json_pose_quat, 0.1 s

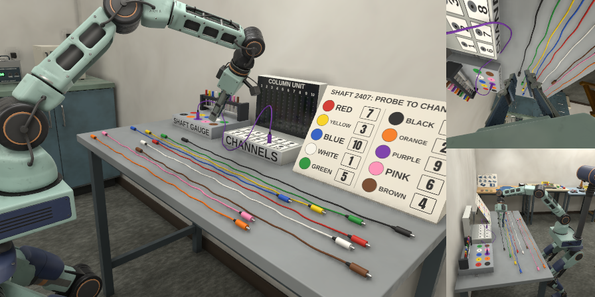R 608 -9 145, 1 55 -84, -88 -40 -28, 24. Base. Camera -111 -848 402, 63 70 -33, 75 -66 3
{"arm": {"position": [0.608, -0.009, 0.145], "rotation": [0.250, -0.824, 0.489, 0.140], "gripper": 0.024}, "base": [0.000, 0.000, 0.000]}

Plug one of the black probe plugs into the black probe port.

{"arm": {"position": [0.608, 0.015, 0.130], "rotation": [0.273, -0.757, 0.556, 0.207]}}
